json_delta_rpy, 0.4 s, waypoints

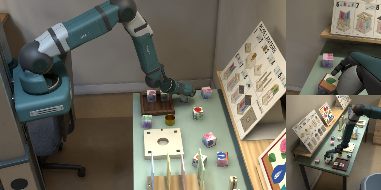R 658 128 41, 28 51 -81, 87 -48 0, 30, tips 15 16 125, 15 77 125, 6 43 74. Base. Camera 107 -1202 1129, 20 77 -60, 96 -29 -4

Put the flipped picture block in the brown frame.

{"arm": {"position": {"x": 0.2, "y": 0.2, "z": 0.1}, "rotation": {"roll": -0.1, "pitch": 0.0, "yaw": 0.0}, "grip": 0.21, "thumb": {"thumb_x": 0.1, "thumb_y": 5.1, "thumb_z": 0.0}, "index": {"index_x": 0.0, "index_y": -6.2, "index_z": 0.0}, "middle": {"middle_x": 0.0, "middle_y": 0.0, "middle_z": 0.1}}, "base": {"forward": 0.2, "left": 0.1, "turn_left": 0.0}}
